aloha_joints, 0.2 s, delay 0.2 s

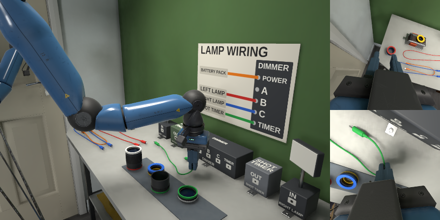R joints 42 18 81 2 -98 -58, 434 -526 41, 4 1 -100, 28 -96 0, 3. L joints 29 0 137 28 -98 -26, 483 317 276, 70 -14 -70, -20 -98 0, 30. Torso joints 721. Base. Camera -183 -865 448, 77 57 -29, 59 -81 -2
[0.498, 0.003, 2.397, 0.486, -1.716, -0.454, 0.32, 0.738, 0.310, 1.416, 0.041, -1.703, -1.011, 0.04, 0.721, 0.000, 0.000, 0.000]

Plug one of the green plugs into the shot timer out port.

[0.498, 0.004, 2.396, 0.486, -1.715, -0.454, 0.32, 0.833, 0.306, 1.386, 0.038, -1.678, -1.241, 0.00, 0.721, 0.000, 0.000, 0.000]
